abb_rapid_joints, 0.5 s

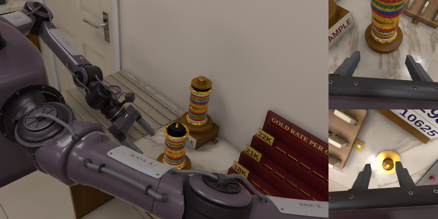R joints 104 74 -129 48 -71 23 31, 405 -681 68, 5 4 -100, 58 -81 -1, 48. L joints 80 42 -114 121 -12 -25 -99, 415 -55 72, 36 -67 -64, -88 -47 0, 91. Torso joints 758. Base. Camera -62 -659 797, 54 59 -61, 76 -65 5
T_ROB_R: MoveAbsJ [103.7,73.6,-128.6,47.7,-71.4,22.9,30.8], vmax, fine, tool0;
T_ROB_R: g_MoveTo 48.0;
T_ROB_L: MoveAbsJ [79.9,41.7,-114.1,121.4,-11.8,-25.1,-99.0], vmax, fine, tool0;
T_ROB_L: g_MoveTo 91.2;
Set_torso [757.9];
Set_base [0.0,0.0,0.0];

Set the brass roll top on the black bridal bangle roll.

T_ROB_R: MoveAbsJ [98.4,68.7,-129.6,40.2,-70.2,26.0,24.7], vmax, fine, tool0;
T_ROB_L: MoveAbsJ [80.0,41.8,-114.0,121.6,-12.0,-25.2,-98.9], vmax, fine, tool0;
Set_base [0.1,0.0,0.0];
